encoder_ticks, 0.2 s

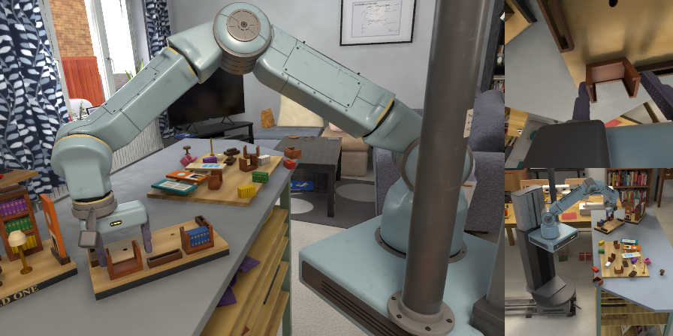R joints -46 53 33 82 -48 64 73, 308 545 62, -1 0 -100, -5 -100 0, 68. Torso joints 562. Camera -281 599 393, 80 -50 -32, -54 -84 -4
1519,2646,2424,2985,1498,2776,2877,68,562

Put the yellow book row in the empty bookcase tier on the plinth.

1517,2647,2423,2975,1498,2785,2870,68,562
